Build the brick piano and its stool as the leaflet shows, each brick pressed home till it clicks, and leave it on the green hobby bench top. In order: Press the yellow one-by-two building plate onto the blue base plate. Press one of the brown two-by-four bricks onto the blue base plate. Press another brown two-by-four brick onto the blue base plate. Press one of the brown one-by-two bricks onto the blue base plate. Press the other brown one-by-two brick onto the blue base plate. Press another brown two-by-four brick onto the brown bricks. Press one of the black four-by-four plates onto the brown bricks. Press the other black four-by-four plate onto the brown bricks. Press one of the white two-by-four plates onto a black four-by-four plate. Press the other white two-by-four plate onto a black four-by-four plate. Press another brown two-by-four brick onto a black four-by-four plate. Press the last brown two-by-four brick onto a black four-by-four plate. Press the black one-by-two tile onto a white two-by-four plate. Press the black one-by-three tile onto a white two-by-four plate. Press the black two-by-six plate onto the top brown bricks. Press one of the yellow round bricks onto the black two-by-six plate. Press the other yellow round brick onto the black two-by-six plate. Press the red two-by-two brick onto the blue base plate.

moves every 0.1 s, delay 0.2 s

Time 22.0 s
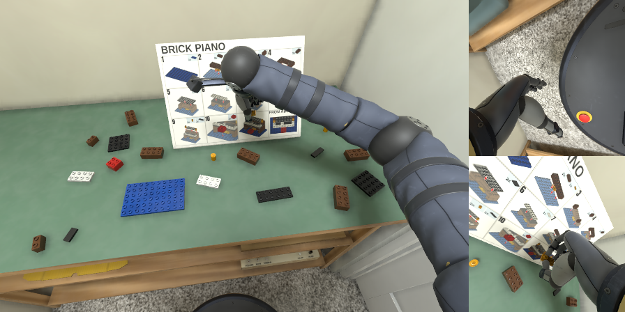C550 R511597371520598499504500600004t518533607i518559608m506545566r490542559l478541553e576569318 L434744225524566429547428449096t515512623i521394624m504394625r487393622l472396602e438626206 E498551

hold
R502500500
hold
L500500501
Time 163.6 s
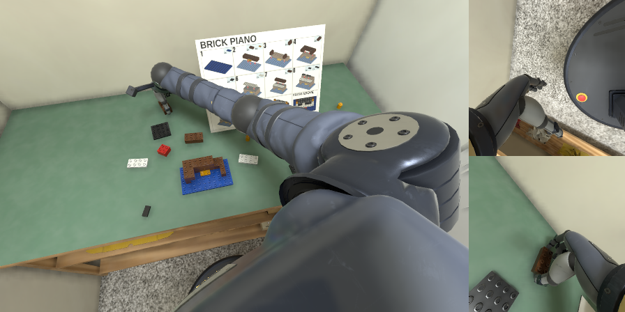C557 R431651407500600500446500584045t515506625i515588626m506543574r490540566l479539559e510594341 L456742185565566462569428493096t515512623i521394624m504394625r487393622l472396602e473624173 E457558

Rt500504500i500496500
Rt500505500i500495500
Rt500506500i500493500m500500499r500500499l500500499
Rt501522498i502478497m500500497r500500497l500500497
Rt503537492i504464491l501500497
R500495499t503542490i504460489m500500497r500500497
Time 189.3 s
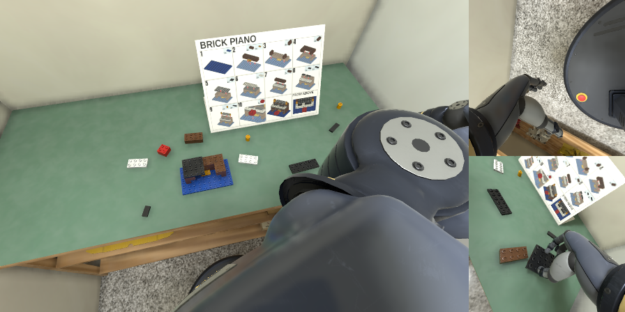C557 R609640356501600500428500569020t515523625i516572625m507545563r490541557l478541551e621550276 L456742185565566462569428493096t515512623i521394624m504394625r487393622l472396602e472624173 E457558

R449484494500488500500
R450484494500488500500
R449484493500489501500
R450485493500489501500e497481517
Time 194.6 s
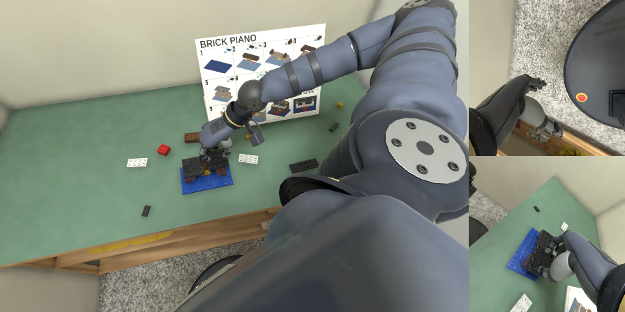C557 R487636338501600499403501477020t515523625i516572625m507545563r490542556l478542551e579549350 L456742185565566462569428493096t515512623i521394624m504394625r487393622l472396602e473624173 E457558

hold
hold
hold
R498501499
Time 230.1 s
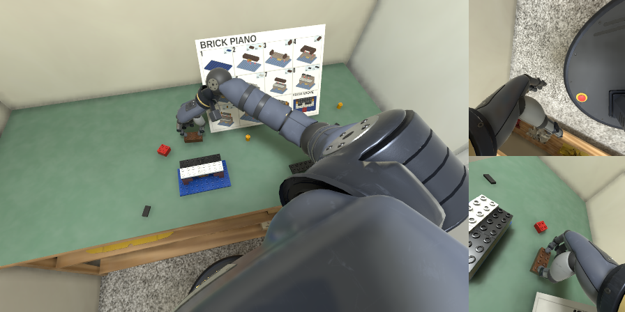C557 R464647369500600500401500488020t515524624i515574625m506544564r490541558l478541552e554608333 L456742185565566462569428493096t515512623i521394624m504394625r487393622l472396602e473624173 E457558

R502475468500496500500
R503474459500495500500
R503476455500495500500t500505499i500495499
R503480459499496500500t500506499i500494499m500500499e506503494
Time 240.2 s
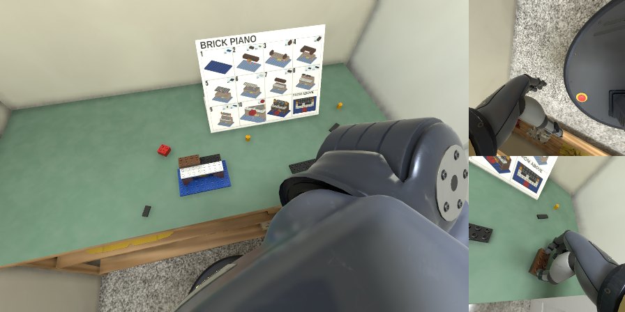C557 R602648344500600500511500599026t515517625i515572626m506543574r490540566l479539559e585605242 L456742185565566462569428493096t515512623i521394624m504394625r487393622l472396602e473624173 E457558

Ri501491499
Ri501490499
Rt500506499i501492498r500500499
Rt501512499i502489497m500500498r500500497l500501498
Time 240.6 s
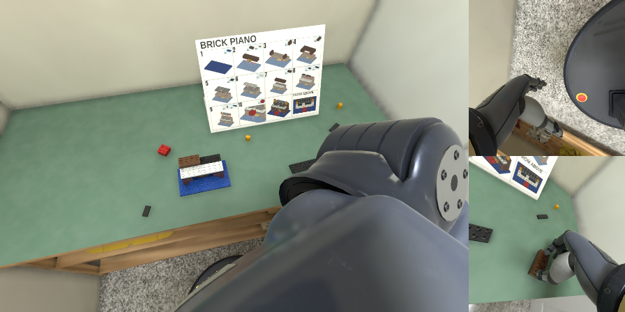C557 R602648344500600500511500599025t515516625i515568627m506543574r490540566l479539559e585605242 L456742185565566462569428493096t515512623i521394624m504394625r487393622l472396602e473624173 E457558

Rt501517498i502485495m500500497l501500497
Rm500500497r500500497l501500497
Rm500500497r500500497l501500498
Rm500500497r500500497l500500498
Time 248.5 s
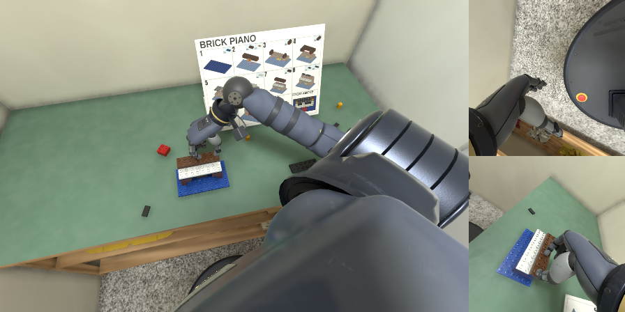C557 R479635340502600495403501478024t515516624i515567625m507545566r490541560l478540553e571609323 L456742185565566462569428493096t515512623i521394624m504394625r487393622l472396602e473624173 E457558

R500497500l500500501e498501499
R500492500r500500501e497500501
R500487500i500499500
R500484500i500498500
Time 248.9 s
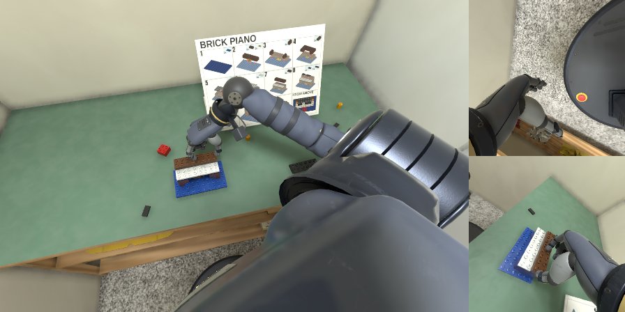C557 R479635340502600495403501478034t515514624i515582625m506543574r490540565l479539559e570609323 L456742185565566462569428493096t515512623i521394624m504394625r487393622l472396602e473624173 E457558

R500486500i500497500
R500491500
R500496500
hold
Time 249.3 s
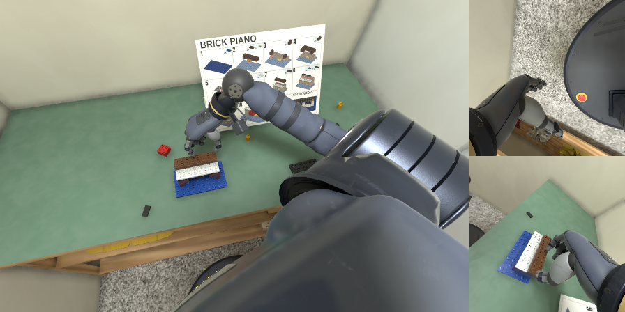C557 R479629340502600495403501478033t515513624i515581625m506543574r490540566l478538559e570608325 L456742185565566462569428493096t515512623i521394624m504394625r487393622l472396602e473624173 E457558

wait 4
R499501500
hold
R499500500
hold
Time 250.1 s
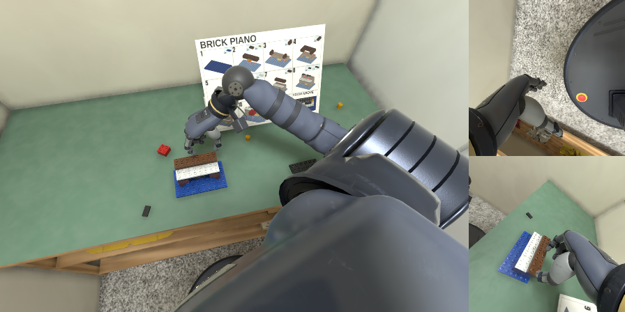C557 R479628340502600495403501478033t515513624i515579625m506543574r490540566l478538559e570608325 L456742185565566462569428493096t515512623i521394624m504394625r487393622l472396602e473624173 E457558

hold
Rt500498501i500504501
Rt500490501i500513501
Rt500481500i500519500
Rt500479498i500519498
Rt500485498i500513498
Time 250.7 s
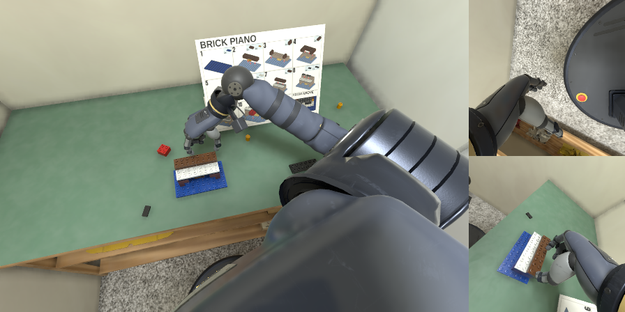C557 R478628340502600495403501478039t515510625i515585626m506543574r490540566l478538559e569608325 L456742185565566462569428493096t515512623i521394624m504394625r487393622l472396602e473624173 E457558

hold
hold
Rt500499500
R500499500500499500500t500503501i500496501
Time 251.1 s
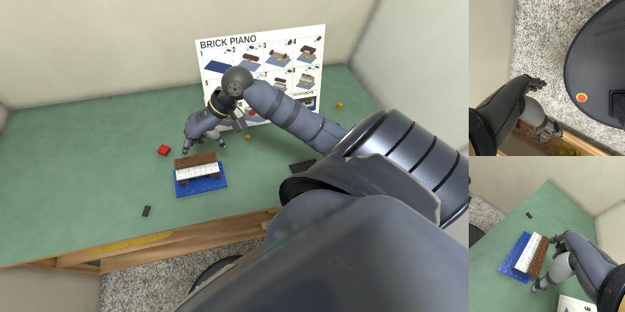C557 R478628340502600495403501478070t515488623i515605624m506543574r490540566l478538559e569608325 L456742185565566462569428493096t515512623i521394624m504394625r487393622l472396602e473624173 E457558

R500496500500498500500t500511501i500488501
R499492499500496500500t500513501i500488500
R496485496500493500500t500511500i500492498
R491479492500490500500t500508496i500491488
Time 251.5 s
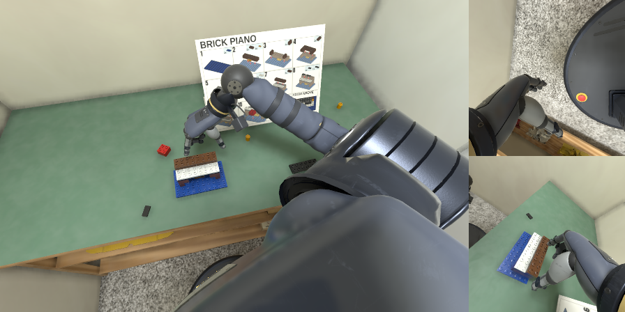C557 R478627340502600495403501476058t515496625i515594626m506543574r490540566l478538559e569607326 L456742185565566462569428493096t515512623i521394624m504394625r487393622l472396602e473624173 E457558

R482480484500486500500t500510489i500488482
R473484477501483501500t501511483i501490485
R468491474501482501500t501510486i501498493
R467496472500482500500t500504493i500499499e456506505
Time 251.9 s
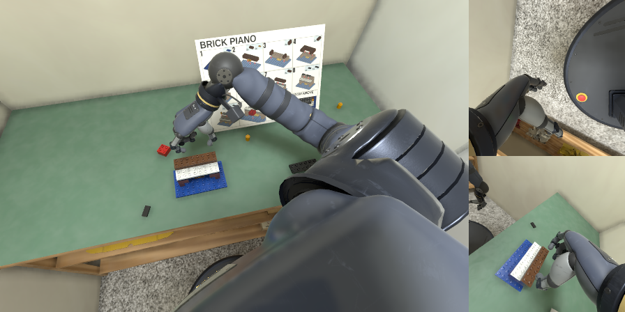C557 R473619334503600496409501459036t515510617i515578611m506543574r490540566l478538559e562606331 L456742185565566462569428493096t515512623i521394624m504394625r487393622l472396602e473624173 E457558

R467498471500482500500t499499501i500498500e455506502
R466498471500482501500t500502500i501495499m500500498r500500498l500501499e456503501
R467498472500482501500t500503499i500499500m500501500r500500499l500501500e457501500
R467499472500482501500t500505497i500498499m500500499r500500499l501501499e457500497
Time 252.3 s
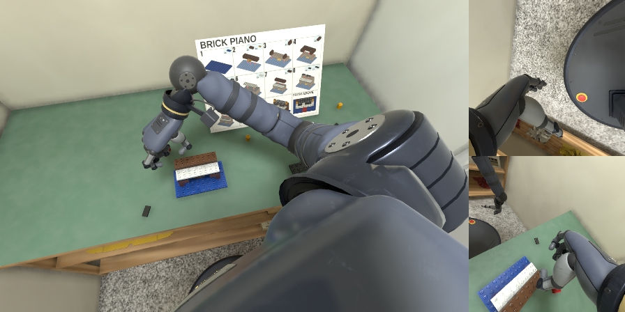C557 R459618322503600498423501436029t516515608i516576607m506543574r490540566l478538559e544608334 L456742185565566462569428493096t515512623i521394624m504394625r487393622l472396602e473624173 E457558

R468503472501482501500t501507498i501495499m500500497r500500497l501501497
R469508474500483502500t500499500i500502501m500500501r500500501l500500501
R475518478500483502500
R481529483500482501500i499504501
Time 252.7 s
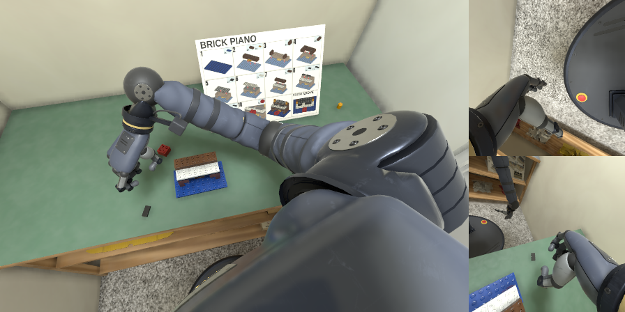C557 R446618312503600499440501420022t516521606i517572606m506543572r490540564l479540558e525608333 L456742185565566462569428493096t515512623i521394624m504394625r487393622l472396602e473624173 E457558

R486537488500482501500
R491541492500483501500
R495539496500484501500
R498535498500486501500
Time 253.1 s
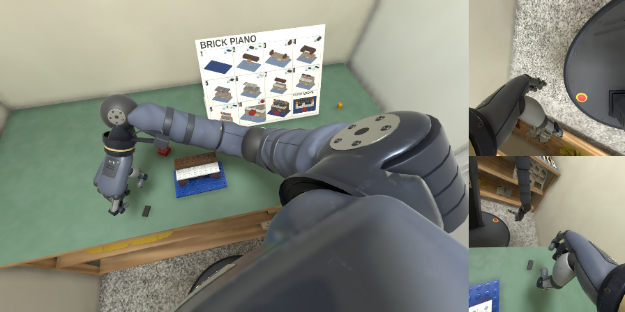C557 R437631303501600499467500406026t516518607i516576608m506544574r490540566l478539560e515608329 L456742185565566462569428493096t515512623i521394624m504394625r487393622l472396602e473624173 E457558

R499528499500488502500
R500522499500491501500
R500515500
R500510500
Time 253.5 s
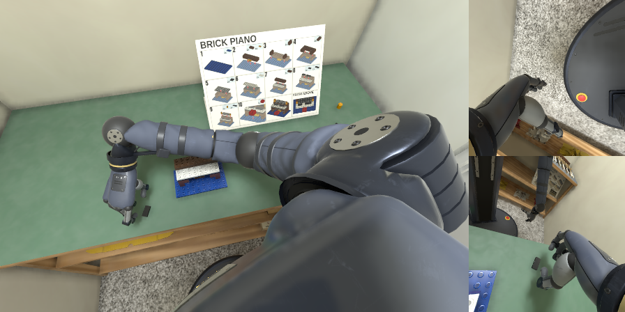C557 R436645302500600500486500401026t516518607i516576608m506544574r490540566l478539560e513609326 L456742185565566462569428493096t515512623i521394624m504394625r487393622l472396602e473624173 E457558

hold
hold
R500500500
hold
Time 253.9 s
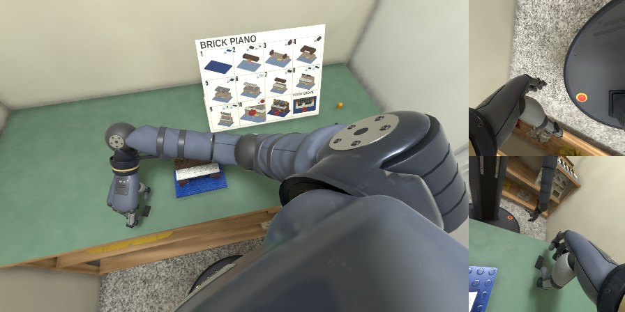C557 R436649302500600500488500401026t516518607i516576608m506544574r490540566l478539560e512610326 L456742185565566462569428493096t515512623i521394624m504394625r487393622l472396602e473624173 E457558

R500501500
R501505501
R501511502
R501516502
R500518501501500501500
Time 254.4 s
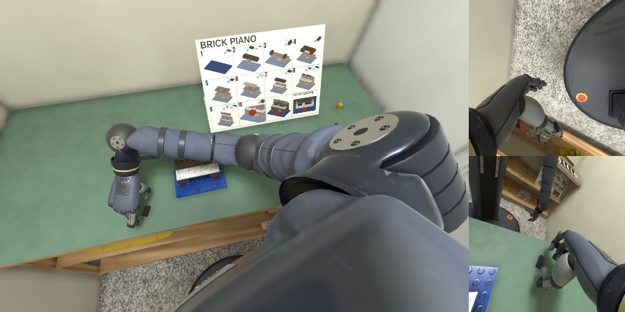C557 R436651303500600500488500401026t516518607i516576608m506544574r490540566l478539560e512610325 L456742185565566462569428493096t515512623i521394624m504394625r487393622l472396602e473624173 E457558

R500514500
R500508500t501504500i501496500
R500503500t501505500i501495500
R500502500i501495500
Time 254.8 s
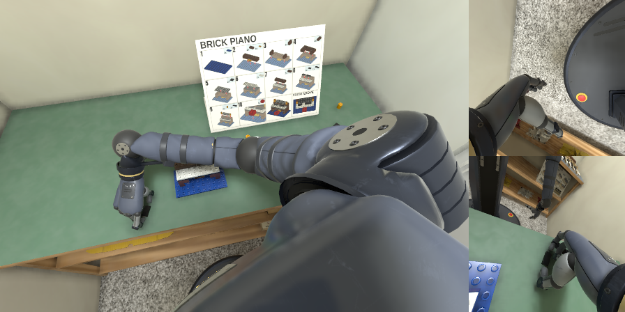C557 R436657303500600500488500401026t516518607i516576608m506544574r490540566l478539560e513611324 L456742185565566462569428493096t515512623i521394624m504394625r487393622l472396602e473624173 E457558

Ri500495500
R500501500i500495500
Rt500501500i500495500
Rt500503500i500498500
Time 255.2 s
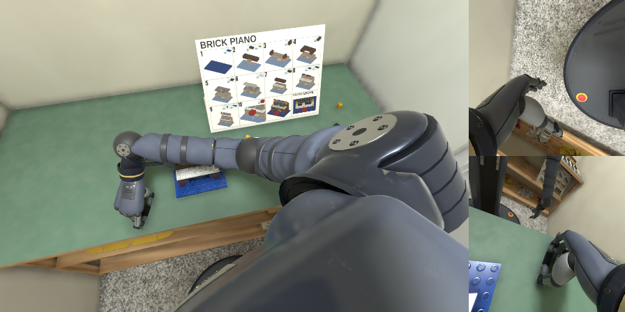C557 R436658303499600500488500401019t517523607i517570608m506544574r490540566l478539560e513611324 L456742185565566462569428493096t515512623i521394624m504394625r487393622l472396602e473624173 E457558

Rt500501499m500500499
Rt500503498i501496498m500500497r500500498l501500498
R500500500t500505498i501494498r500500497
R500495500500501500500m500500497r500500497l501500497
R500489500500503500500t500506498i501493497m500500497r500500497
R500479500500507500500m500500497r500500497l500500498
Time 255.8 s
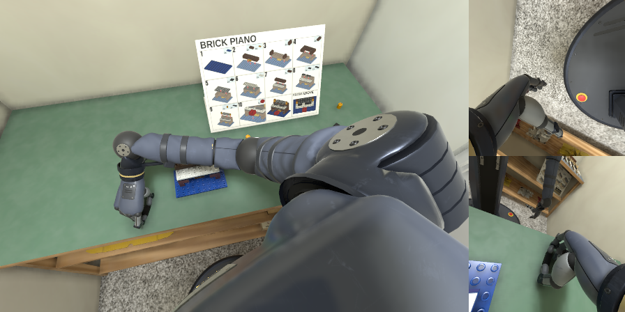C557 R436658303499600501488500401016t517524606i517567607m506544572r490540565l479539558e513611324 L456742185565566462569428493096t515512623i521394624m504394625r487393622l472396602e473624173 E457558

R501469500499511499500i501492497m500500497r500500497l500500498
R502460501499515499500
R502455503500518500500m500500497r500500497l500501498
R504453504500519500500
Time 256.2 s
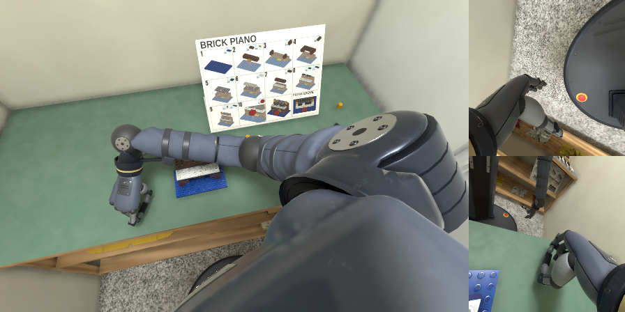C557 R436649303500600500478500402015t517525607i517567608m506544568r490540561l479540555e515611325 L456742185565566462569428493096t515512623i521394624m504394625r487393622l472396602e473624173 E457558

R507453505500519499500m500500497r500501498l500501498
R510456508500518499500e508497507
R514463512499517499500
R520476516499516499500m500501499r499501499l500501499
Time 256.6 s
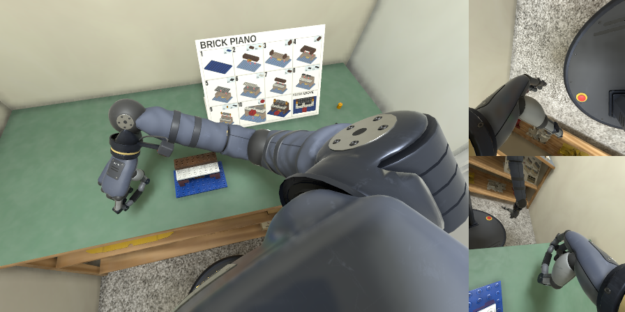C557 R438629305500600500453500412015t517525607i517567608m506544565r490540558l479541553e519609329 L456742185565566462569428493096t515512623i521394624m504394625r487393622l472396602e473624173 E457558

R526488521500515499500
R532495526500516500500
R536498529499517500500r500501499l500500499
R536500528499518499500
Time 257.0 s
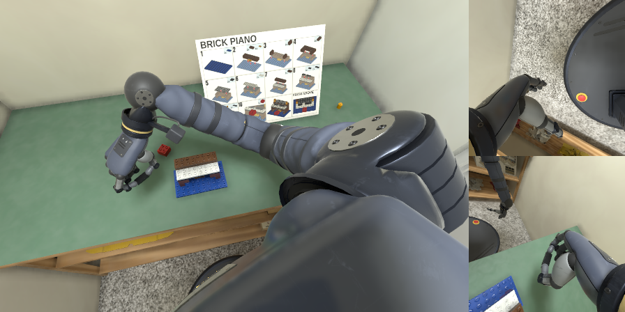C557 R446618312501600500433500426016t517525607i517567608m506545563r490542557l478542552e528609332 L456742185565566462569428493096t515512623i521394624m504394625r487393622l472396602e473624173 E457558

R533504526500517499500e542500496
R527515522500517499500
R521527517500517500500
R514536511500516500500
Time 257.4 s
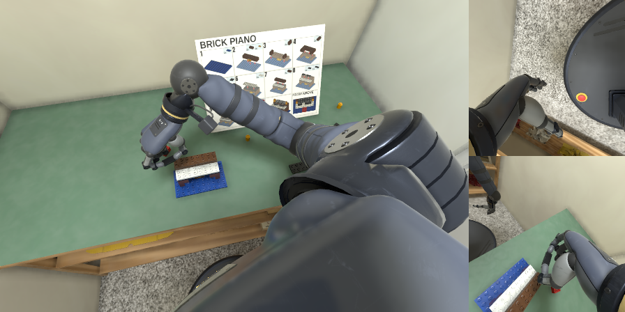C557 R461618324501600499416500446016t517525607i517567608m506545563r490542556l478542551e547609333 L456742185565566462569428493096t515512623i521394624m504394625r487393622l472396602e473624173 E457558

R508538506500515500500
R503534503500513499500
R501527501500510500500
R500518500500506500500
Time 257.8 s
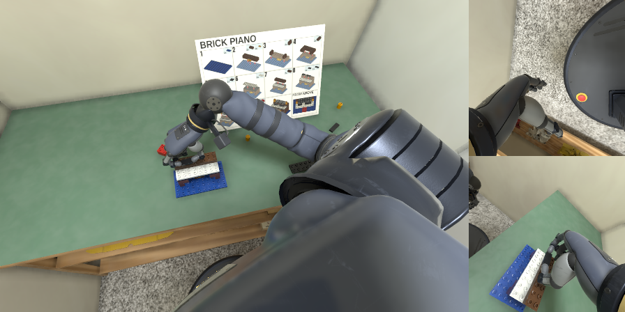C557 R467632329501600497405500468016t517525607i517567608m506545563r490542556l478542551e561612325 L456742185565566462569428493096t515512623i521394624m504394625r487393622l472396602e473624173 E457558

R501510500
R500505500501500500500
R500503500
R499501499
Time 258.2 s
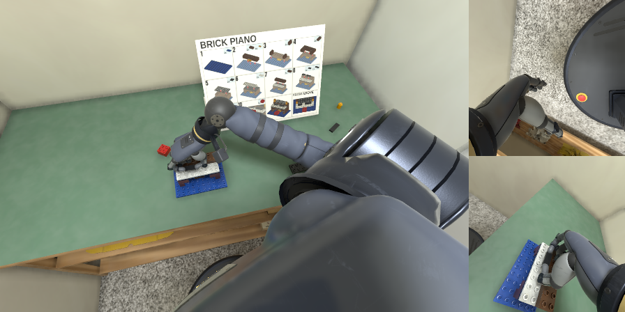C557 R468640330501600497403500478016t517525607i517567608m506545563r490542556l478542551e564614320 L456742185565566462569428493096t515512623i521394624m504394625r487393622l472396602e473624173 E457558

hold
hold
hold
R500496500499500500500
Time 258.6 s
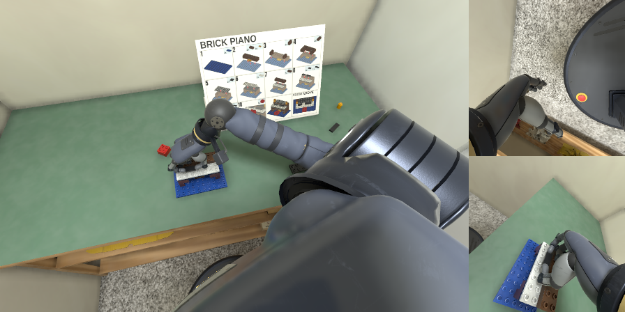C557 R468641329501600498403500477016t517525607i517567608m506545563r490542556l478542551e564614320 L456742185565566462569428493096t515512623i521394624m504394625r487393622l472396602e473624173 E457558

R499493500498499500500
R495495498497498499500e490502502
R491499496495498498500
R492502496495498499500
R496503499
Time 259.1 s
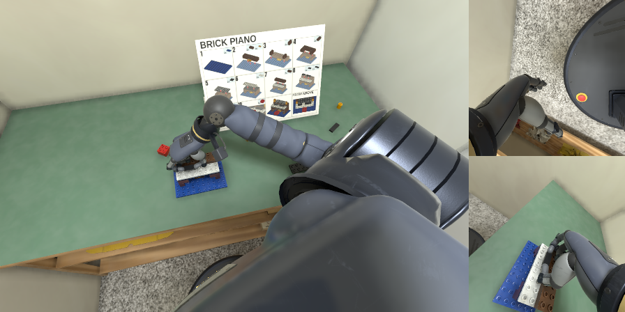C557 R467639329501600495403500476016t517525607i517567608m506545563r490542556l478542551e562614321 L456742185565566462569428493096t515512623i521394624m504394625r487393622l472396602e473624173 E457558

R499503500499500500500
hold
hold
R500500500
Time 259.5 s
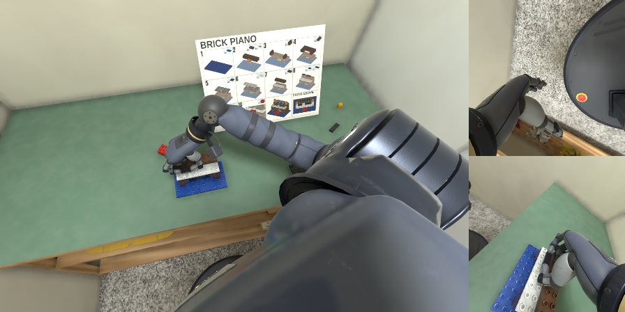C557 R465640328502600491403500474016t517525607i517567608m506545563r490542556l478542551e559615321 L456742185565566462569428493096t515512623i521394624m504394625r487393622l472396602e473624173 E457558

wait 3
R500501501
R499503503
R499503504499500499500
R499502504
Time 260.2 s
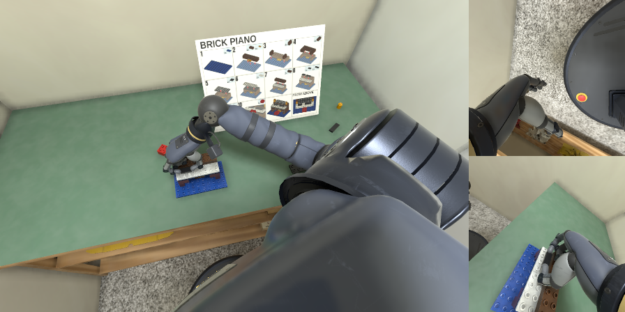C557 R465641328502600491403500475016t517525607i517567608m506545563r490542556l478542551e559615321 L456742185565566462569428493096t515512623i521394624m504394625r487393622l472396602e473624173 E457558

R500502503
R500503501
R500503500
R500503500
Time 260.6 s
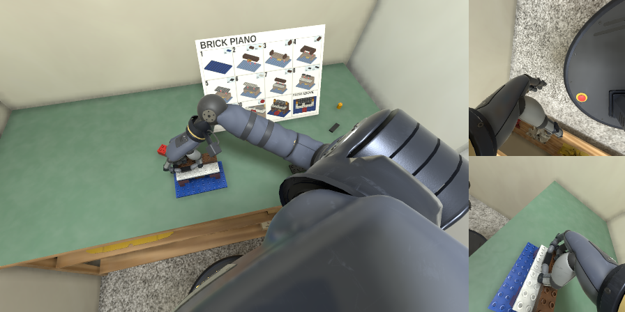C557 R465642329503599489403501474016t517525607i517567608m506545563r490542556l478542551e558615322 L456742185565566462569428493096t515512623i521394624m504394625r487393622l472396602e473624173 E457558

hold
R500502500
hold
hold
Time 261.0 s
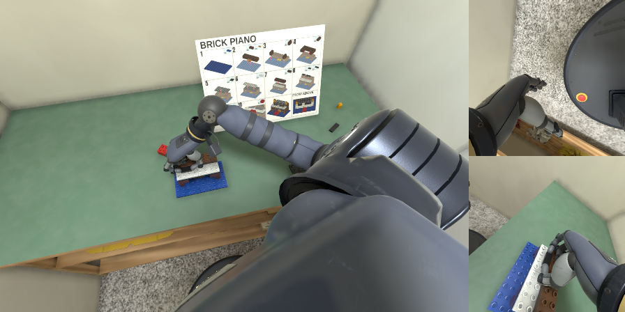C557 R464643330503599490403500475016t517525607i517567608m506545563r490542556l478542551e558615321 L456742185565566462569428493096t515512623i521394624m504394625r487393622l472396602e473624173 E457558

R500501500t500503499i501496499
R500500499t500500501i500499500
Rt500498500i500501500
R499500500t500497500i500503500
R500499500t500496500i500504500
R500497500
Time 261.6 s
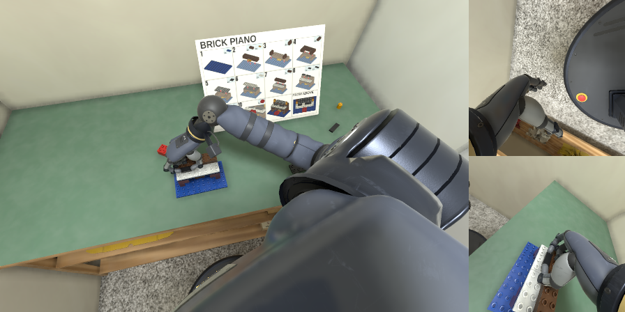C557 R464642329503599490403501475017t517524607i517568608m506545563r490542556l478542551e558615321 L456742185565566462569428493096t515512623i521394624m504394625r487393622l472396602e473624173 E457558

R500495500i499502500m500500501
R500493500t500505500i500495500m500499511r500498510l501497509
R501495501503501501500t500512499
R501498501505501502500i501495500
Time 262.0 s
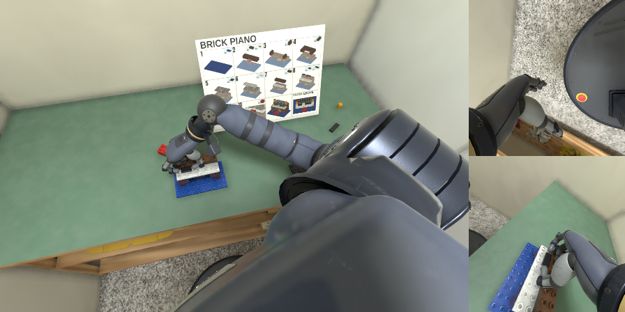C557 R464641329503599490403501475023t517520607i517572608m506545563r490542556l478542551e558615322 L456742185565566462569428493096t515512623i521394624m504394625r487393622l472396602e473624173 E457558

R501500500504501501500t500505500i501495500
Rt500498500i500495500
Rt500498500
Rt500501500i500497500
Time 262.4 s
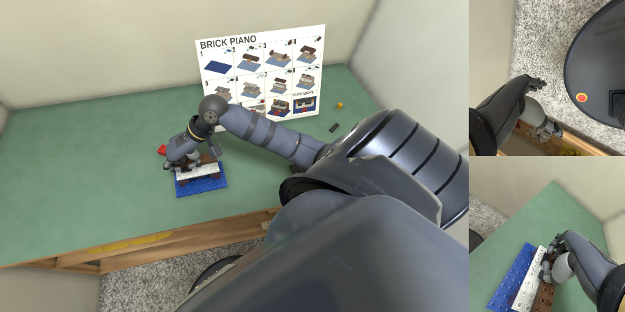C557 R465640330502600495403500476008t517531607i518565608m506544574r490540566l479539560e559614322 L456742185565566462569428493096t515512623i521394624m504394625r487393622l472396602e473624173 E457558

Rt500504500
Rt500501499i500498499
Rt501503498i501496498m500500499r500500499l500501499
Rt500499499i500499499m500500501r500499500l500501500
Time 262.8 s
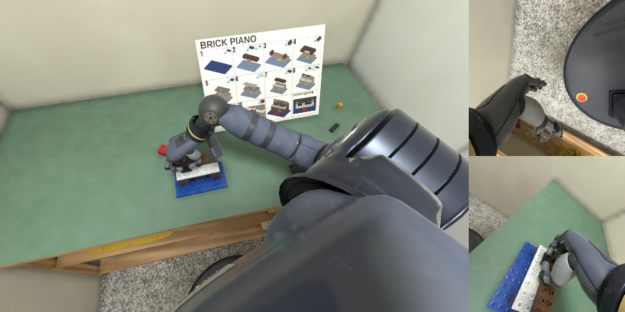C557 R465640330502600495403501476006t517531607i518561608m506544574r490540566l479539560e560614321 L456742185565566462569428493096t515512623i521394624m504394625r487393622l472396602e473624173 E457558

Rt500502499i500497499m500500499r500500499l500500499
Rt500501501i500502501m500500501r500500501l500500501
Rt500501501
hold
hold
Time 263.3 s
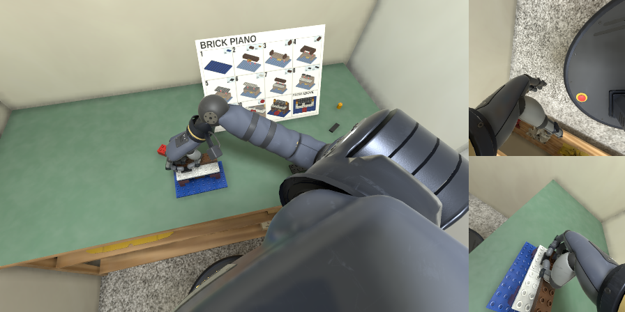C557 R465640330502600495403501476003t518534606i518559607m506543574r490540566l478539559e560614321 L456742185565566462569428493096t515512623i521394624m504394625r487393622l472396602e473624173 E457558

R500501500
R500502500
R500503500500499500500
R500504500
R501506501
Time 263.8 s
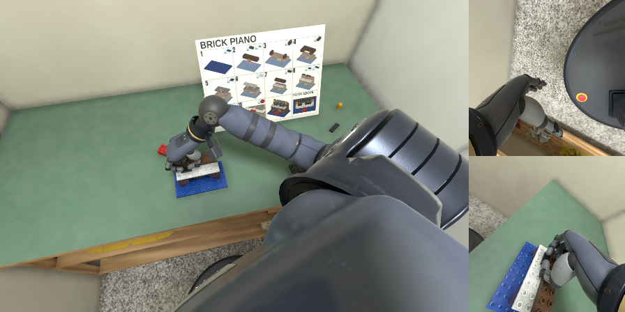C557 R465641330502600495403501476003t518534606i518561608m506543574r490540566l478539560e560614321 L456742185565566462569428493096t515512623i521394624m504394625r487393622l472396602e473624173 E457558

R502509500
R502508500i499500500
Ri499500501
Rt500499501
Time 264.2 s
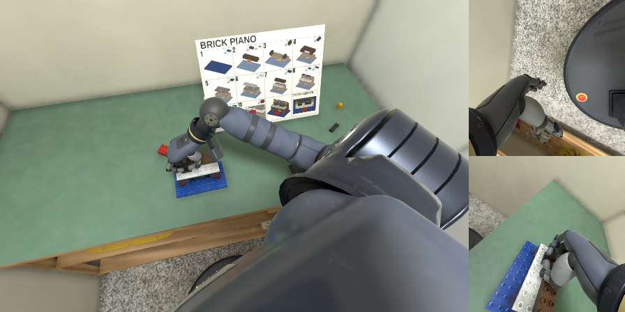C557 R465642330501600495403500475003t518534606i519560607m506543574r490540566l478539560e560615321 L456742185565566462569428493096t515512623i521394624m504394625r487393622l472396602e473624174 E457558

Ri499501501
Rt501501501i500500501r500500499l501500499
R501503500t501500501
R500500500t500498501i499502501
R499500500t500496501r500500501
Ri500503501
Ri500502501
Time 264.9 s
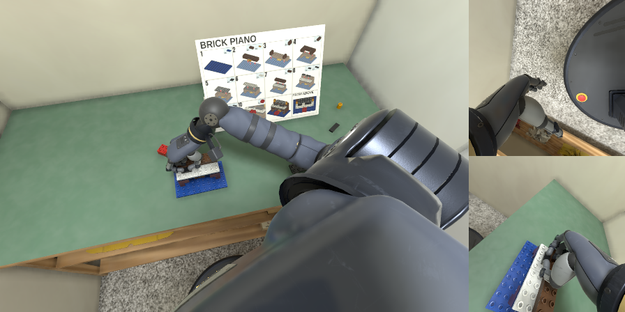C557 R465642330502600495403500475003t518534606i518561607m506543574r490540566l479539559e560615321 L456742185565566462569428493096t515512623i521394624m504394625r487393622l472396602e473624173 E457558

Rt500498500i500502501
Ri499502501
hold
R500499500t500496500i499507501
R500496500t499489501i498517500
R500490500t497485506i496525505
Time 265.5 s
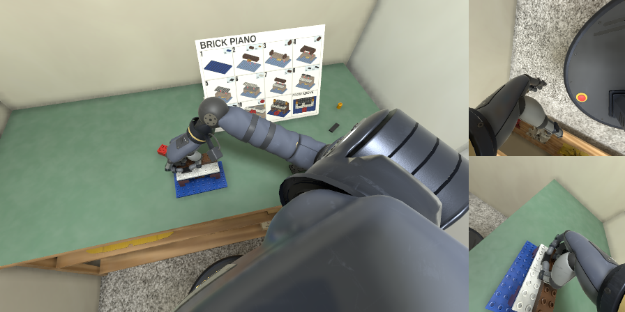C557 R465642330502600495403500475008t518530606i518562607m506543574r490540566l479539559e560615321 L456742185565566462569428493096t515512623i521394624m504394625r487393622l472396602e473624173 E457558

R501480501501497501500t497487507i498515506
R505473504502495501500t497491504i499504504
R512473510502494501500t500495501i501497501
R519479516502493500500t500498500e510488511
